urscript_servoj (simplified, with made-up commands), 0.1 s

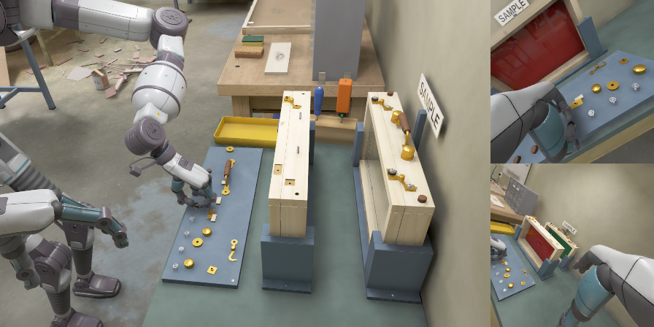R joints 74 99 -54 111 118 -34 -29, 620 -516 346, 25 15 -96, 84 46 29, 119, tips 21 -14 152, 30 130 154, 6 130 155. L joints 95 24 -105 107 28 -77 99, 643 -64 7, 0 0 -100, -100 0 0, 2, tips 24 -42 133, 27 -73 136, 9 -55 84. Torso joints 471. Base. Camera 952 -829 783, -16 77 -62, 99 15 -6
right: servoj([1.2857, 1.7279, -0.9393, 1.9326, 2.0580, -0.5883, -0.5071])
right: rq_move(0)
right: set_thumb([0.021, -0.014, 0.152])
right: set_index([0.030, 0.130, 0.154])
right: set_middle([0.006, 0.130, 0.155])
left: servoj([1.6587, 0.4245, -1.8355, 1.8735, 0.4834, -1.3422, 1.7251])
left: rq_move(252)
left: set_thumb([0.024, -0.042, 0.133])
left: set_index([0.027, -0.073, 0.136])
left: set_middle([0.009, -0.055, 0.084])
set_torso([0.471])
set_base([0.000, 0.000, 0.0000])

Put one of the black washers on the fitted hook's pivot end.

left: servoj([1.6601, 0.4252, -1.8341, 1.8756, 0.4852, -1.3439, 1.7243])
left: rq_move(255)
left: set_thumb([0.025, -0.047, 0.131])
left: set_index([0.027, -0.070, 0.134])
left: set_middle([0.009, -0.055, 0.081])
set_base([0.000, 0.000, -0.0001])
